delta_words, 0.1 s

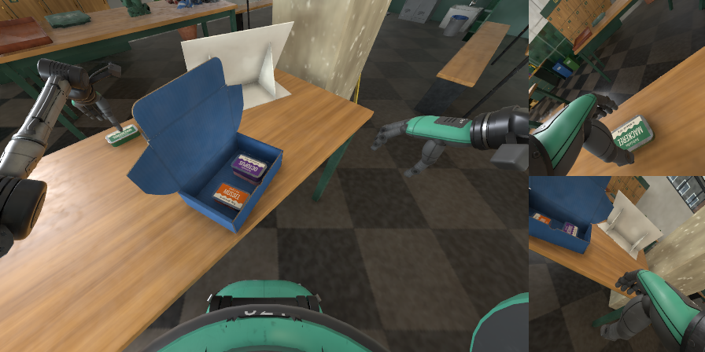R 303 313 276, -8 99 11, -57 -13 81, 76, tips 15 1 124, 21 92 125, 4 93 126, -13 92 121, -27 94 107. L -531 392 519, 0 100 1, 71 1 -70, 85, tips 15 3 124, 21 -96 125, 4 -97 125, -13 -97 122, -28 -96 106. Base. Head 0 46. Camera 1264, 0 81 58, 100 0 0

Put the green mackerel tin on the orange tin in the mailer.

R right 0 open 1t500499500i500500500m500500500r500500500l500500500 L down 34 near 3 ccw 1 tipright 1t500500500i500500500m500500500r500500500l500498500
